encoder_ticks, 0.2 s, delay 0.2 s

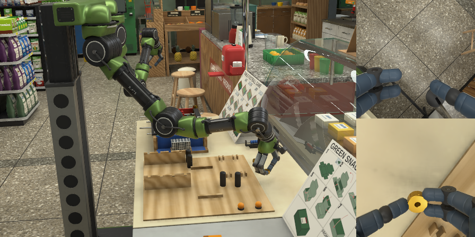R joints 22 37 65 32 -82 121, 681 -413 833, -4 -4 -100, -79 -61 6, 16, tips 0 -17 128, 12 17 130, -12 17 130. L joints 64 28 118 1 -102 150, 278 713 1049, -22 26 -94, 76 65 0, 35, tips 0 27 129, 12 -26 130, -12 -26 130. Torso joints 567. Base. Camera 251 -1919 1559, 6 95 -31, 100 -8 -4
2303,2466,2785,2406,1113,3422,16,0,-17,128,12,17,130,-12,17,130,2775,2368,3392,2060,885,3752,35,0,27,129,12,-26,130,-12,-26,130,567,0,0,2048

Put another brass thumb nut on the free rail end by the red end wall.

2232,2372,2976,2397,1033,3485,2,0,-12,126,12,13,128,-12,13,129,2774,2368,3392,2060,885,3753,35,0,27,129,12,-26,130,-12,-26,130,567,0,0,2048
